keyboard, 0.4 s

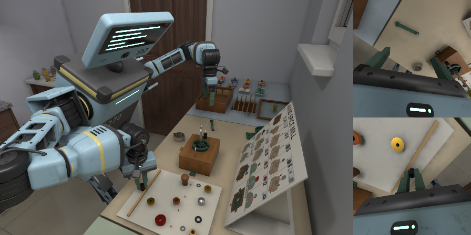R -139 543 504, 0 100 0, -93 0 -36, 14. L 151 395 923, 0 100 -1, 10 -1 -99, 110. Base. Camera 577, -1 48 88, 100 3 0

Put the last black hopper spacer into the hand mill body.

R> d42 r38 w21 x14
